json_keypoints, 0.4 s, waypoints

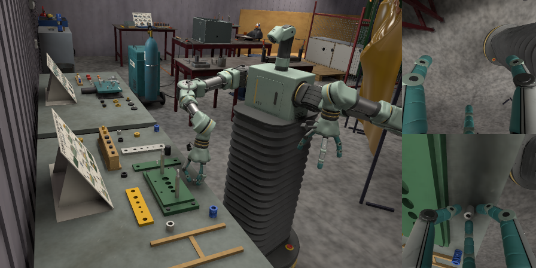R 559 26 25, 18 6 -98, -76 65 -10, 32, tips 0 -25 146, 21 12 146, -21 12 146. L 290 403 228, 0 0 -100, 0 -100 0, 142, tips 0 82 147, 71 -41 147, -71 -41 147. Base. Camera 1339 861 753, -63 -66 -41, -74 66 7
{"right": {"points": [537.7, 18.6, 142.3, 579.2, 9.4, 27.1, 539.5, 43.2, 22.0], "thumb": [0.0, -24.7, 146.3], "index": [20.8, 11.9, 146.4], "middle": [-20.8, 11.9, 146.4]}, "left": {"points": [290.1, 403.7, 348.2, 290.4, 322.3, 228.5, 290.1, 484.4, 227.9], "thumb": [0.0, 82.0, 146.6], "index": [71.1, -41.0, 146.5], "middle": [-71.1, -41.0, 146.5]}, "base": [0.0, 0.0, 0.000]}

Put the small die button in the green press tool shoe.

{"right": {"points": [537.8, 16.9, 142.5, 579.5, 7.5, 27.3, 539.7, 41.4, 22.1], "thumb": [0.0, -24.0, 146.7], "index": [21.0, 12.2, 146.5], "middle": [-21.1, 12.2, 146.5]}, "left": {"points": [290.1, 403.5, 348.2, 290.4, 322.2, 228.4, 290.0, 484.3, 228.0]}}
